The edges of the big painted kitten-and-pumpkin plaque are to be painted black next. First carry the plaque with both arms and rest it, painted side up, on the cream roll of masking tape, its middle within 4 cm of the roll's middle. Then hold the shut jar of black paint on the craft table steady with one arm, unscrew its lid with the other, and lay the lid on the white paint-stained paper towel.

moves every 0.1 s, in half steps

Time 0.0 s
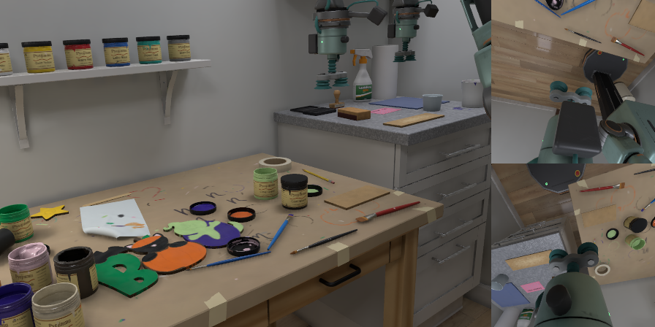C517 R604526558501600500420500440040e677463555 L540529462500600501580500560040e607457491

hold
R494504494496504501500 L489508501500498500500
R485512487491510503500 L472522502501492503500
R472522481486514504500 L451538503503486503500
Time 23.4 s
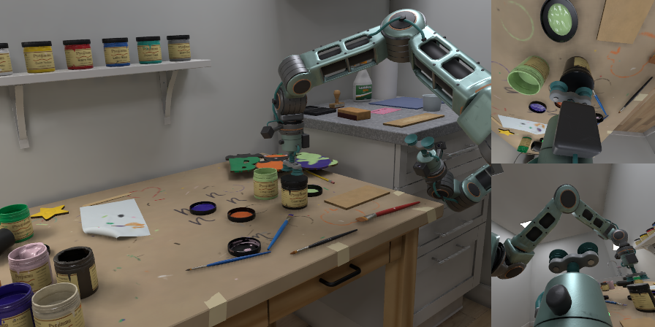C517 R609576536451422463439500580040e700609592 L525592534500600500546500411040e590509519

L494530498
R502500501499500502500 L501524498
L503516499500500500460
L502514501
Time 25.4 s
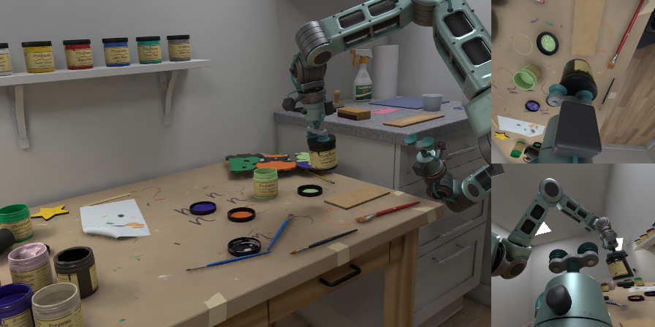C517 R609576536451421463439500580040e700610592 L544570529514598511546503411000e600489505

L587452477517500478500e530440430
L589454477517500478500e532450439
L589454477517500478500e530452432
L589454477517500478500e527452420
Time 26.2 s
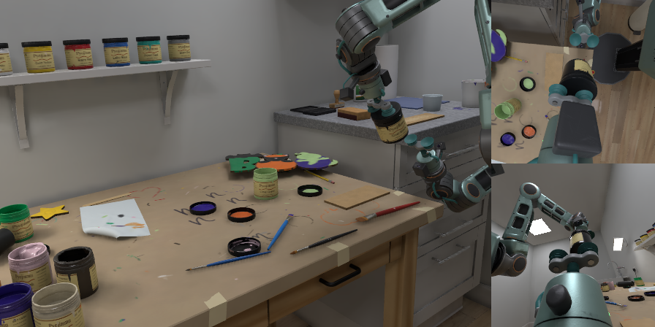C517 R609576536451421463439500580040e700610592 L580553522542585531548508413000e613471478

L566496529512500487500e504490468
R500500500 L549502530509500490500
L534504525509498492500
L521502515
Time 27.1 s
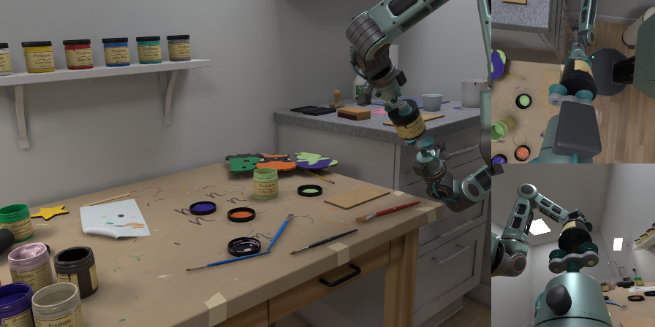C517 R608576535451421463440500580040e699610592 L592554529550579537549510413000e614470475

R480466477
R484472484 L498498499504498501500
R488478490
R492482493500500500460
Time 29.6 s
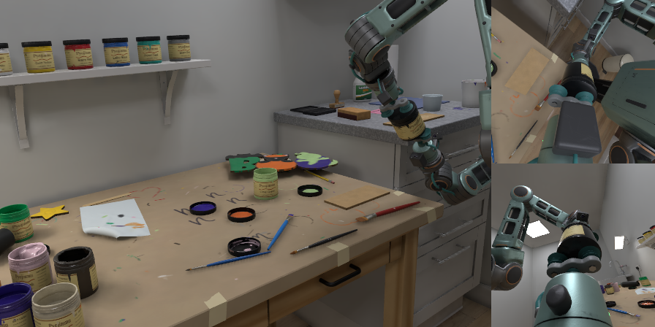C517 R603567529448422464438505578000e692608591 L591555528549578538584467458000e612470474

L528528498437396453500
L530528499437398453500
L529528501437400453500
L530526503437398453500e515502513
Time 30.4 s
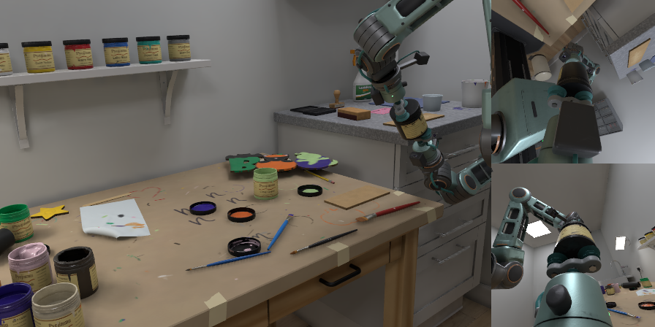C517 R603567530450421464438503578000e692607591 L594555525548578539506452587000e614468469

L526526510481474486500
hold
hold
hold
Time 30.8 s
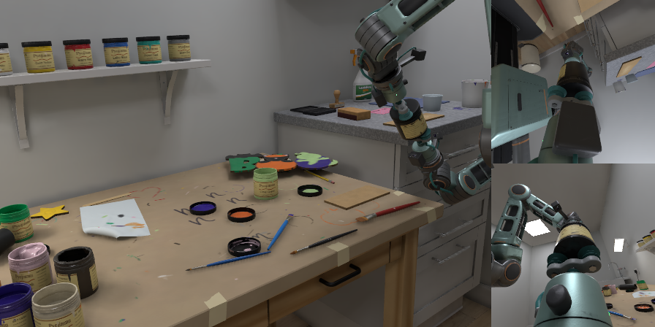C517 R603567530450421464440501580000e691607591 L594555525548578540493458590000e615468470

hold
R487476489 L517520507e504508528
R492484493 L511512504495502496530e506508529
R497492497 L505504504e503506524
R500500500 L500498500e502504515
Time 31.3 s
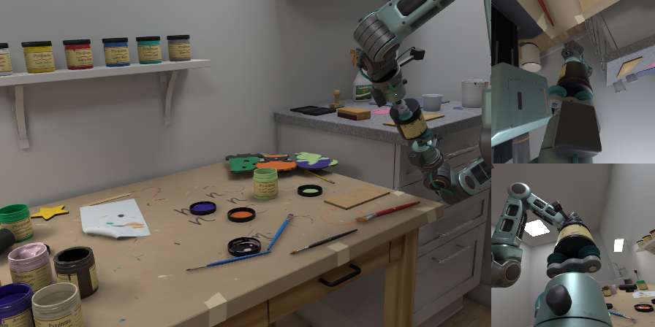C517 R603567530450421464440501580000e691607591 L594554525549578539493459591040e616469472

R500500500 L498498499
hold
L499496497
R499498497 L497492495e506502506
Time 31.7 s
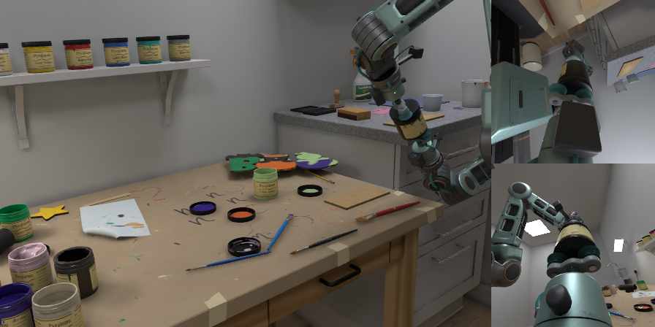C517 R603567530450421464440501580000e692607591 L593553525549578538494460591040e616469472

L500496492e511502512
L505502491e513502512
L506506495
L504508499500500500460
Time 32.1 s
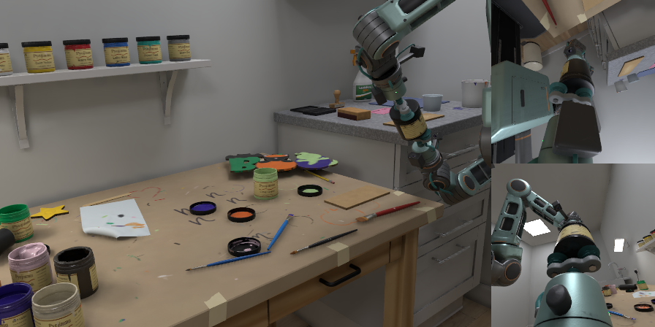C517 R603567530451421463440501580000e691607591 L594553524549578538494460591040e618470475

L506510502
L507510504e499500497
R500496500 Le495498494
hold
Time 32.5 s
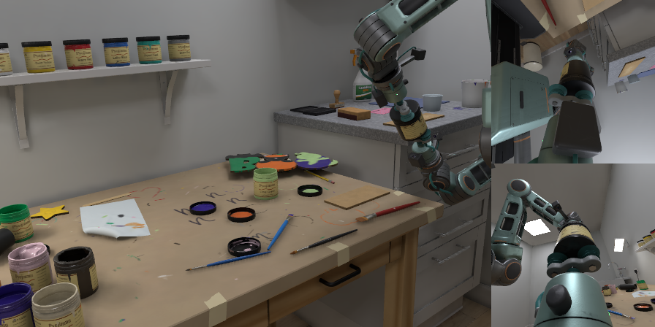C517 R603567530451421463440501580000e692607591 L594554524549578538494460591000e617470474

hold
hold
R500498500500500500530 L500500500
R500500500 L498498499
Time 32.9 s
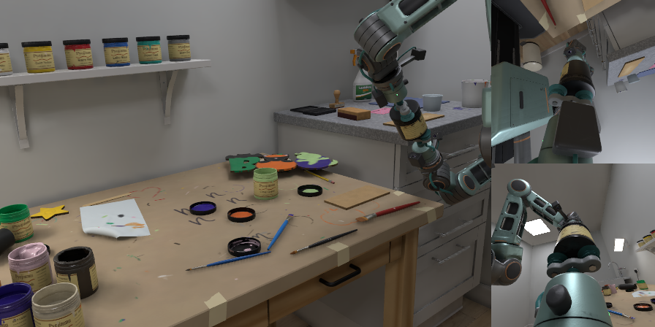C517 R603567530450422463440501580000e692607591 L594554524549578538493460591000e617469474

L498496499
hold
R500502500
R504504501 L497500501499504502500
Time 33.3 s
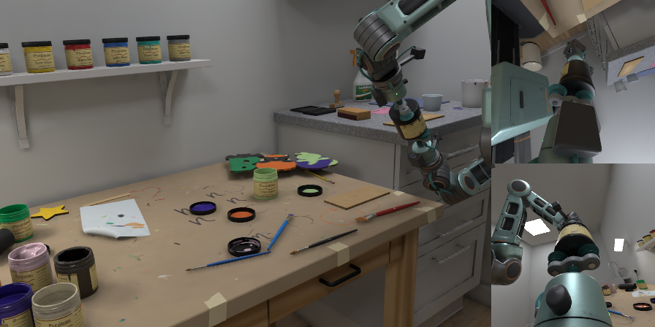C517 R603568531450422463440500580040e692607591 L594554524549578539493459591000e617469474

R507510504 L481498494503516509500
R509516505 L458498487509530518500
R501514504500504494500 L433498481516550530500
R493510502503508484500 L417500483520568538500
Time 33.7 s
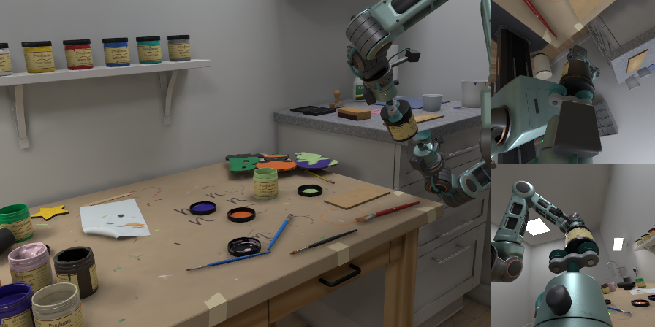C517 R604570532449422463441501580040e694608592 L586554521546581535518452586000e613470474

R487508502503514476500 L419510498521580540500
R480510502503518470500 L428522515518586541500e474528563
R474512502504518466500 L437530526517590541500e489534576
R468516501508520463500 L441530528515590540500e496534572
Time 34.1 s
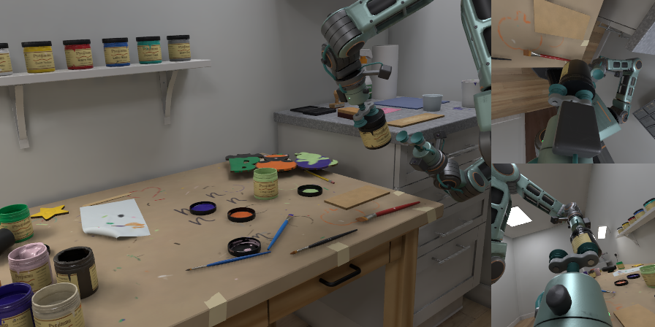C517 R600572532430436468451511587040e696604595 L570559523538590522576456548000e607475485

R461520498508520463500 L443530528515590540500e502528555
R455520496509520465500 L441532528515592540500e506530554
R451522497509522465500 L437536526513592538500
R448524500508522463500e465492491 L433538525513592533500
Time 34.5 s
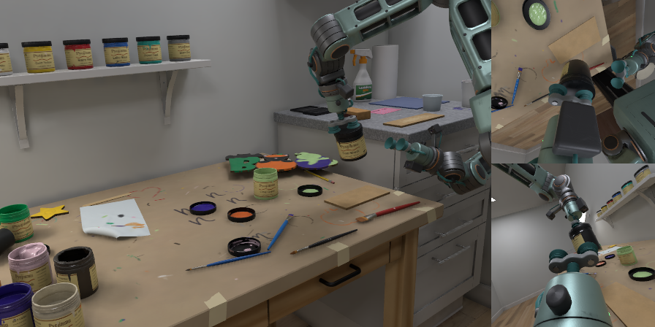C517 R591577531411459477469515594040e692601595 L557566529524597511596479482000e605482498

R442526499508522463500 L428540522510594528500e481538547
R438528497509522463500 L426542517507596525500e472540542
R430532497509522465500 L425542512505598523500
R423536497507524464500 L426542510504598520500
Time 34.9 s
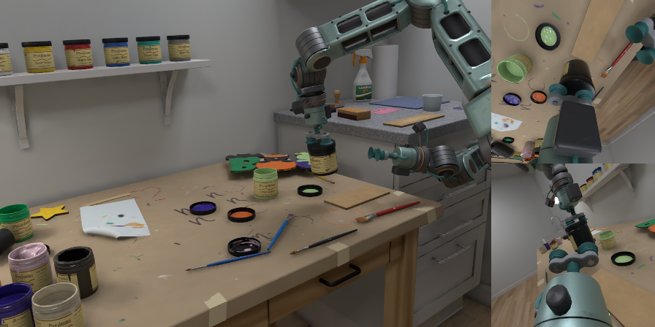C517 R577584531402485491489515598040e681599592 L541575532512599503562495422000e598492507

R419538498507524464500 L427546511503592518500
R418540495509524465500 L434554509503582516500
R415540497508522467500 L456560505505556512500
R415542497508520469500e435502440 L478562504504528508500
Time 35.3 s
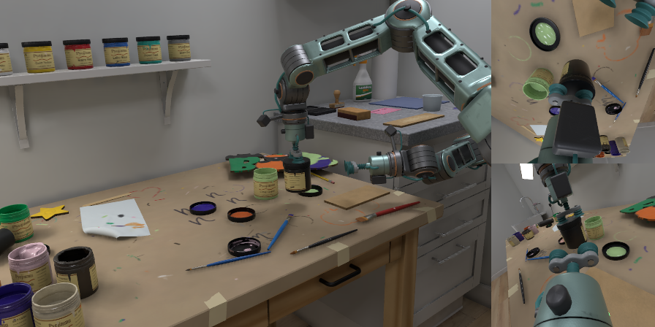C517 R559592531401510508509509599040e666595583 L527587533502600499508499400000e592504516

R417542497506518475500 L493552502
R422544495504516480500 L500540500
R432540496503512484500 L502526501504500501500
R442534497504510489500 L502514501
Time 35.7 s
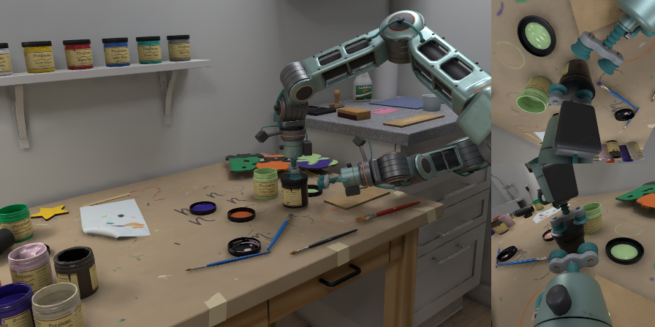C517 R542601530405525520521503598040e654596570 L526597534501600499504499400000e590510519

R457526497502508492500 L502508501
R467518498502504494500 L503508499
R472512502 L500508500
R475506505
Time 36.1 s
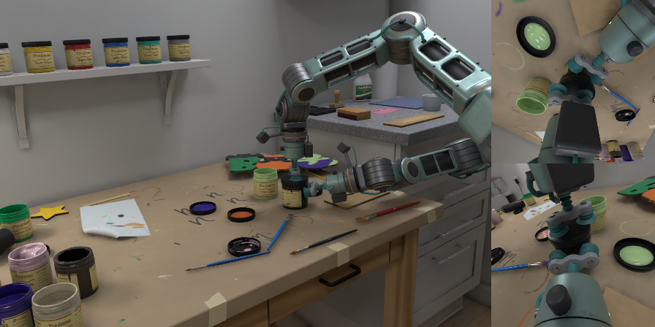C517 R535605530407528524525500597040e649595563 L527597534499600499503499400000e591510520

R480502504
R484500503
hold
hold
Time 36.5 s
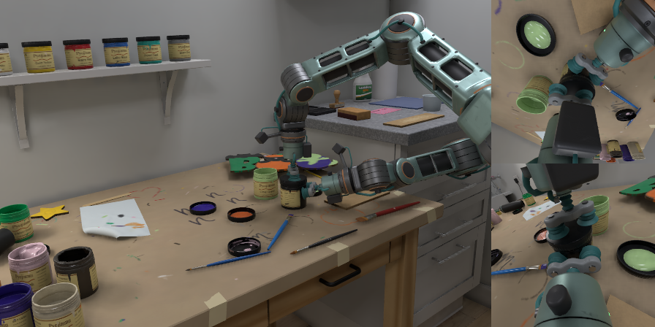C517 R532606530407528524525500597040e648595561 L526597534499600499503499400000e590510520

hold
R496496501 L505508497
R497496501 L504510499503490499500
L503508499503450499500
L501508498503408497500
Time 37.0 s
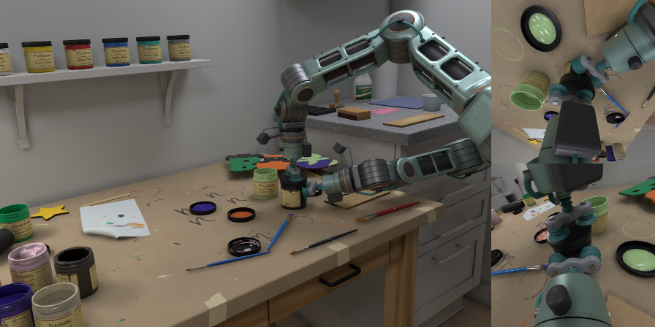C517 R533606530407528524525500597040e648595562 L526597534499600499527499404000e590509519

L499508497503388499500
L499508497503384499500
L501506496502384501500
L501506496502382501500
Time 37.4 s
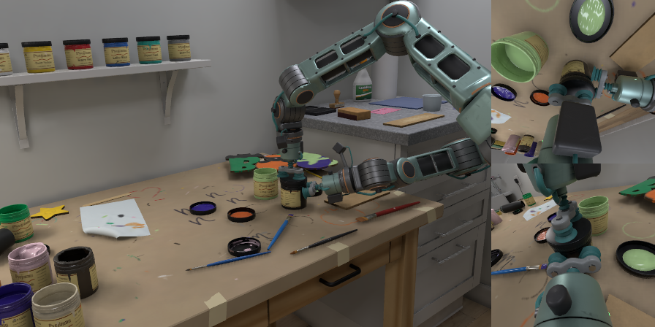C517 R533606530407528524525500597040e648595562 L524597533500600499590499456000e586505514

L504506495502382501500
L504506495502382501500e493482481
L506506495501384503500
L508506496499384502500
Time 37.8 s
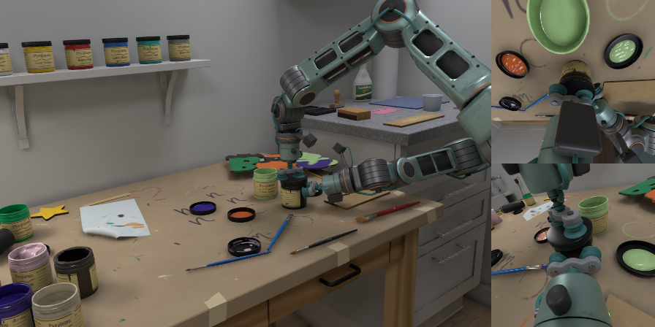C517 R533606530407528524525500597040e648595562 L524597532501600500596499529000e583500508

L508504494499384502500
L510504495500382500500
L510504495498382499500
L509504497498384499500
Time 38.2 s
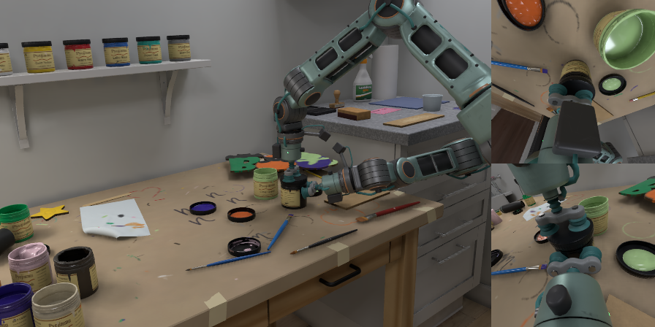C517 R533606530407528524525500597040e648595562 L525598530501600501530499595000e580496502

L511504499498384499500
L511502499498384499500
L512502502498384499500e490492480
L512502502498384499500
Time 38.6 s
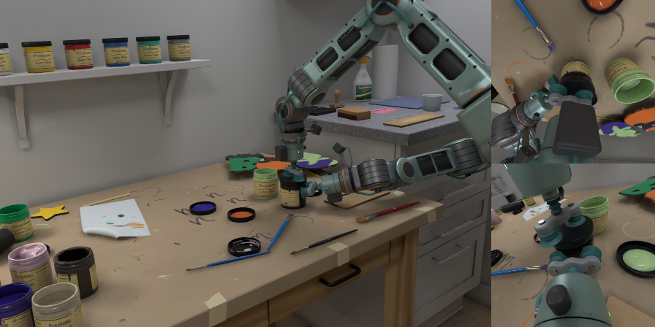C517 R532606530407528524525500597040e648595562 L526598530500600501448499586000e577493496

L511502504498384499500
L510502503499390497500
L508502502499430497500
L506502502499474497500
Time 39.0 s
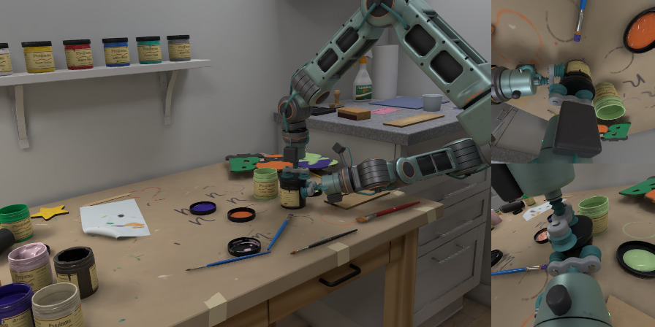C517 R532606530407528524525500597040e648595562 L527598531499600501408499539000e574492491

hold
L504502499
hold
R503500499
R509498499
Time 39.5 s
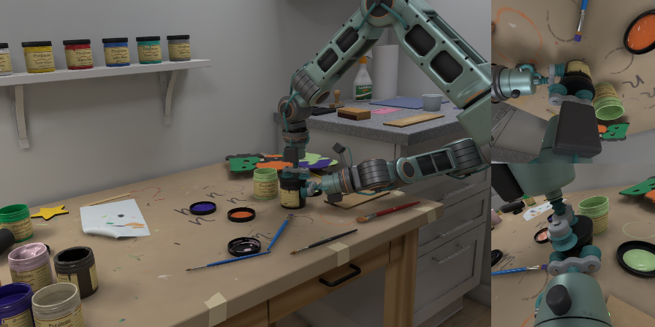C517 R533606530407528524525500597040e648595562 L527598531499600501408499539000e574492491

R507500498 L504496499
L504492499
L502488501
R503498499 L502484501
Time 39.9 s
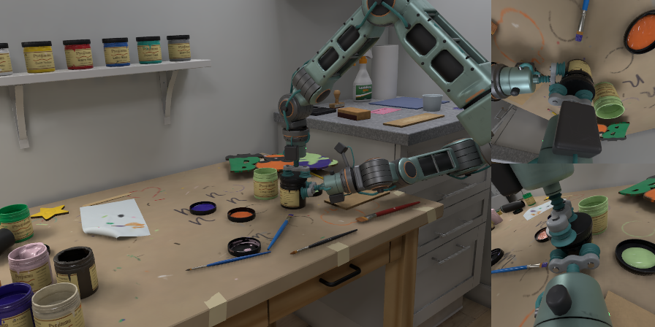C517 R534606530407528524525500597040e649595562 L528596531499600501408499539000e575491491

R516492495 L500476500
R533486489 L500470500
R545476483500502500500 L500466500
R549464471 L500466500
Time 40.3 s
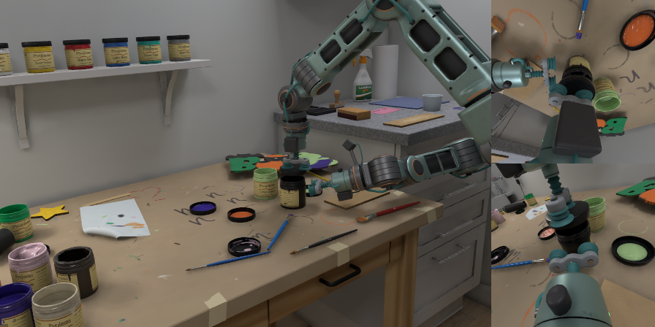C517 R540603528407528524525500597040e651595566 L528590531499600501408499539000e577488489

R542460467 L501468498499500497500
R531462468 L501474498
R523468474 L500480500
R517476478 L500486500
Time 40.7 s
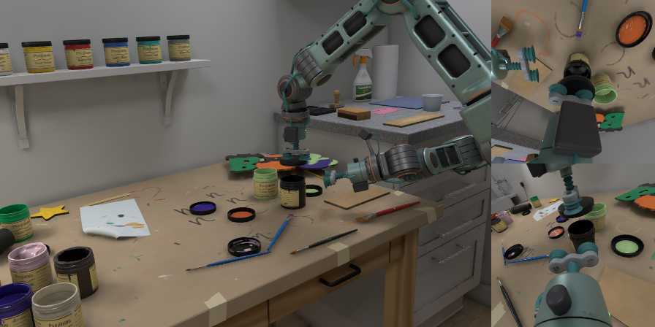C517 R547595521407528525526500597040e651594567 L528584531500600501408500539000e579486487

R508486488
L500498500499500497500
hold
hold
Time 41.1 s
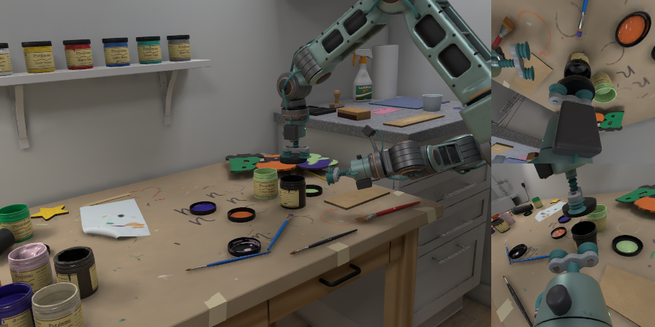C517 R548593520407528525526500597040e650593567 L528583531500600500408500539000e579486486

L481498494501498503500
L459496485502498507500
L434496477503496509500
L418496474505496512500
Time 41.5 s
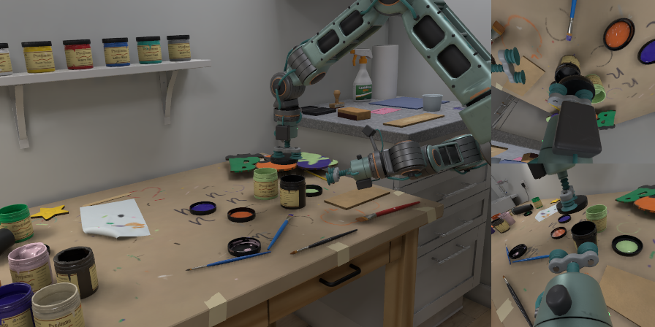C517 R548593520407528525526500597040e650593567 L522583529497600501408497538000e576487485

L408496471506496514500e476516497
L404500466505496516500
L404504466505496516500
L404506464505496516500
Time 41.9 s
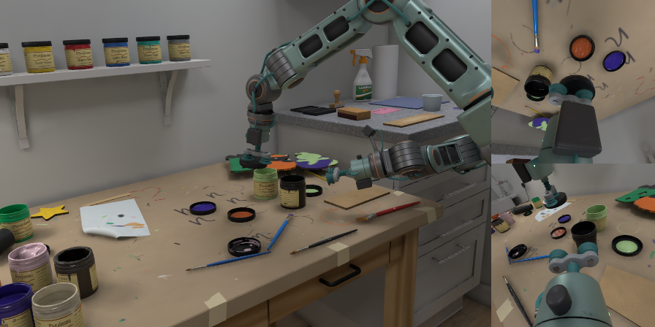C517 R548593520407528525526500597040e650593567 L502583522486599505407485535000e569491484

L403510461505496518500
L404510464507496519500
L404512464507496519500
L405512462507494519500
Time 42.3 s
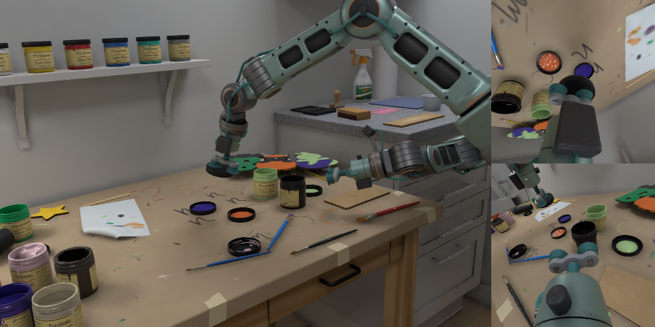C517 R548593520407528525526500597040e650593567 L479585513471595509410470531000e560498481

L405514462507494517500
L405514462505496516500
L405514462505496518500
L404514464507496519500
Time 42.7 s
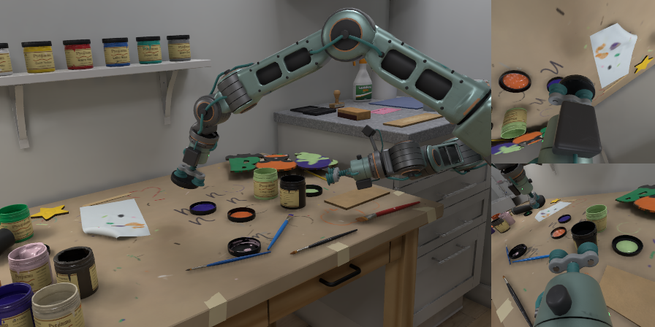C517 R548593520407528525526500597040e650593567 L458588504459591511413458526000e550508477

L404518466507496519500
L406526466507496517500
L415538476507496513500
L427550486503496509500
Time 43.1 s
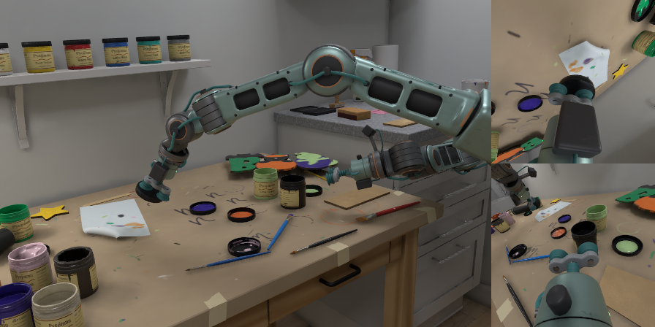C517 R548593520407528525526500597040e650593567 L439594498449585514418447522000e540525472

L446556498
L463556505501500503500
L475548507
L482536503502500501500
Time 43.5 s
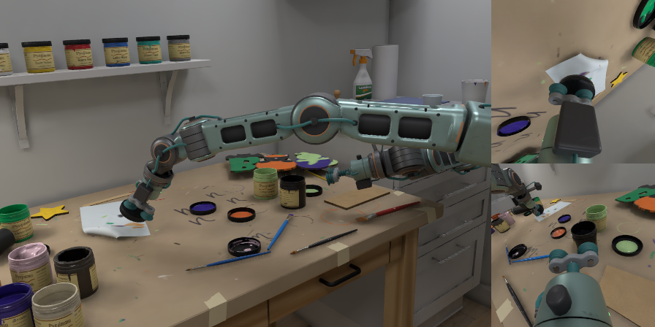C517 R548593520407528525526500597040e650593566 L429605498447583514419445521000e534547472

L491520501
L498506499
hold
hold
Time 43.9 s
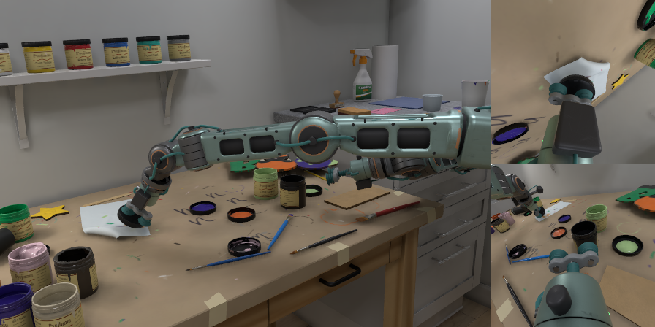C517 R548593520407528525526500597040e650593566 L428607498446583514420444521000e534554471

hold
hold
L502502501
L502506501
L502508501
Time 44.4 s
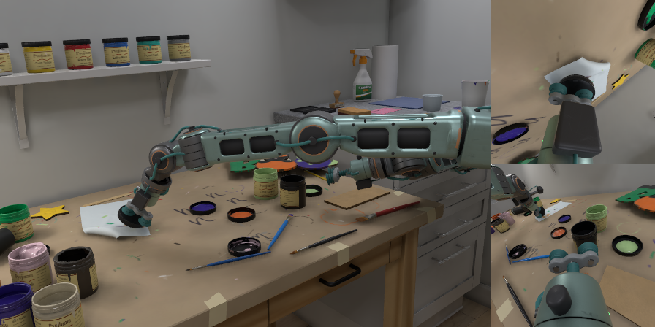C517 R548593520407528525526500597040e650593567 L428608498446583514420444521000e534555471

L501510498
L501510498
L500508500
L502508501
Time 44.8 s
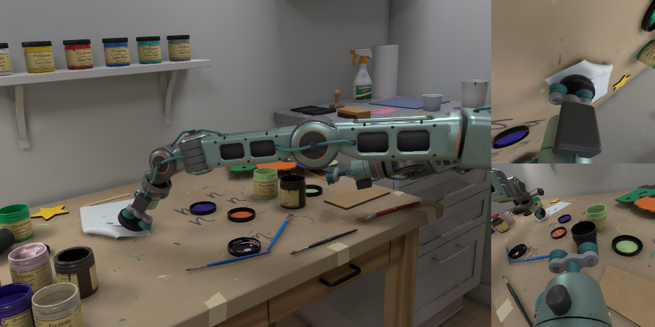C517 R548593520407528525526500597040e650593567 L428610498446583514420444521000e534557471

L503510499
L503510499
L500508500
L500500500
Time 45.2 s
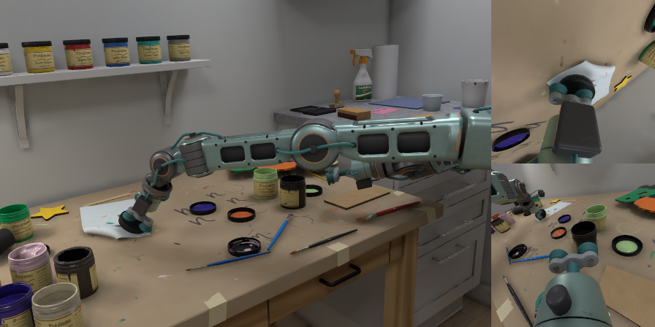C517 R548593520407528525526500597040e650593567 L428611498446583514420444521000e534559471

hold
hold
hold
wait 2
L502500501500500500530
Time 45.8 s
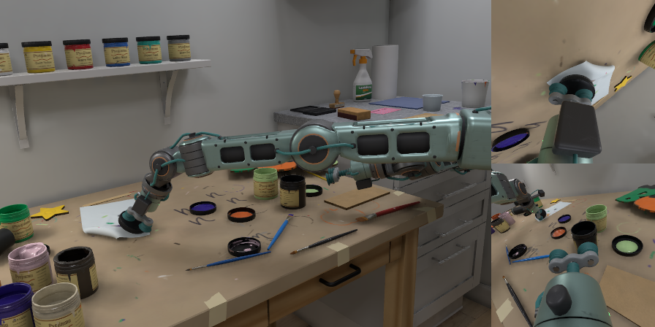C517 R548593520407528525526500597040e650593567 L428611498446583514420444521000e534559471

hold
hold
hold
hold
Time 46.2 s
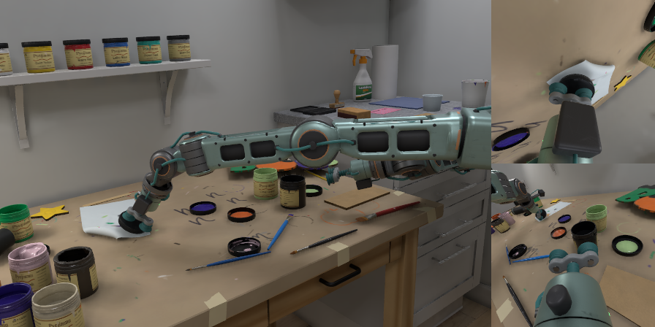C517 R548593520407528525526500597040e650593567 L428611498446583514420444521040e534557471

hold
hold
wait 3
L502498501
L511484499
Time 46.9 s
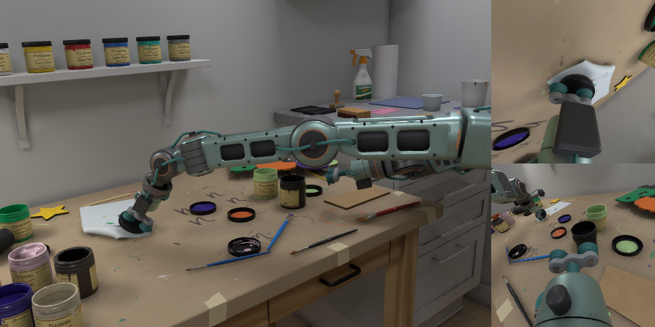C517 R548593520407528525526500597040e650593567 L429611498446583514420444521040e534556471

L525466495
L539444489
L550434488
L554434488
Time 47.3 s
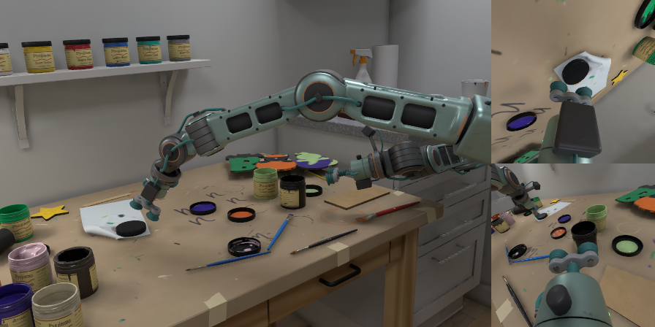C517 R548593520407528525526500597040e650593567 L434603497446583515420444520040e538530471

L555436486
L555436484e542408494
L553436485498500499500
L548442488
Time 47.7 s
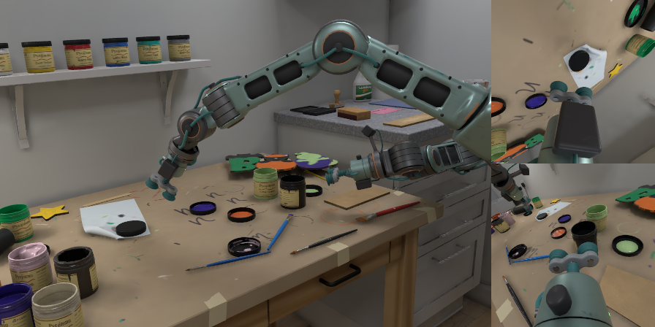C517 R548593520407528525526500597040e650593566 L446589493446583515420444520040e547510469

L542452492
L531462493
L523472495
L511486497
